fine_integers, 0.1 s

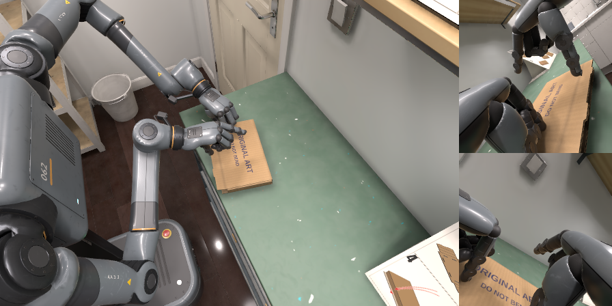R 484 36 96, 53 -13 -84, 81 -21 55, 71, tips 17 -13 121, 29 105 124, 6 44 75, -13 40 67. L 516 121 41, 21 -42 -88, -37 80 -47, 0, tips 23 -44 81, 23 -47 124, 6 -44 75, -13 -40 67. Base. Camera 368 -411 756, 14 53 -84, 93 -36 -6
48406,3556,9573,20962,16206,4950,7117,1721,-1307,12148,2899,10530,12374,560,4390,7479,-1309,4013,6693,51616,12092,4106,-6388,28665,-7191,0,2337,-4430,8054,2343,-4651,12356,560,-4360,7487,-1310,-4033,6723,0,0,0

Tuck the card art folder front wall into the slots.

48570,3576,9472,20973,16219,4925,7116,1750,-1262,12176,2872,10495,12420,560,4389,7469,-1299,3993,6732,51520,12226,2781,-6473,28744,-6928,0,2347,-4464,8059,2244,-3469,11759,560,-4342,7506,-1294,-3993,6792,2,0,-2
